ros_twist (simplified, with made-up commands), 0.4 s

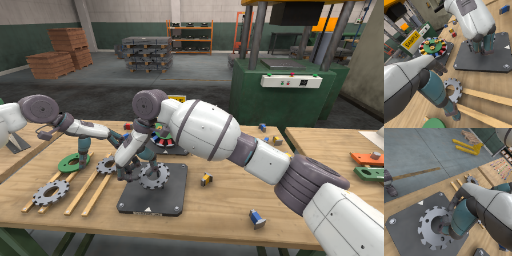R 645 202 70, 11 -18 -98, -45 87 -21, 12, tips 34 34 134, 26 76 137, 9 56 78. L 719 371 77, 0 0 -100, -64 76 0, 119, tips 22 14 152, 30 -130 154, 6 -130 154. Base. Head 4 32. Camera 237 5 520, 85 6 -53, 7 -100 0

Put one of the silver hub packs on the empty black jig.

right_twist: {linear: {x: 0.001, y: 0.000, z: -0.001}, angular: {x: 0.00, y: 0.00, z: 0.00}}
right_gripper: {position: 0.000}
right_thumb: {thumb_x: -0.003, thumb_y: -0.002, thumb_z: -0.001}
right_index: {index_x: 0.001, index_y: -0.001, index_z: -0.003}
right_middle: {middle_x: 0.000, middle_y: 0.000, middle_z: 0.000}
left_twist: {linear: {x: 0.000, y: 0.000, z: 0.000}, angular: {x: 0.00, y: 0.00, z: 0.00}}
left_gripper: {position: 0.119}
left_thumb: {thumb_x: 0.000, thumb_y: 0.000, thumb_z: 0.000}
left_index: {index_x: 0.000, index_y: 0.000, index_z: 0.000}
left_middle: {middle_x: 0.000, middle_y: 0.000, middle_z: 0.000}
cmd_vel: {linear: {x: 0.000, y: 0.000}, angular: {z: 0.000}}
head: {pan: 0.00, tilt: 0.00}
